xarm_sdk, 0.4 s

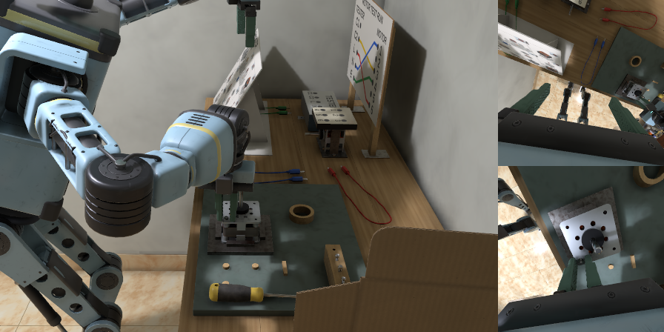R 381 -317 98, 1 1 -100, 96 -27 1, 16. L 482 46 375, 0 0 -100, 0 -100 0, 110. Base. Camera 233 -1248 734, 18 86 -48, 98 -19 3
right.set_servo_cartesian([381.2, -317.3, 97.8, 179.7, -0.6, 74.3])
right.set_gripper_position(122)
left.set_servo_cartesian([481.9, 46.1, 375.5, 180.0, -0.1, 0.0])
left.set_gripper_position(850)
base.move(0.0, 0.0, 0.0)

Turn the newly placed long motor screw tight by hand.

right.set_servo_cartesian([381.0, -317.2, 98.4, 179.5, -0.3, 125.3])
left.set_servo_cartesian([481.9, 46.1, 375.4, 179.9, -0.1, 0.0])
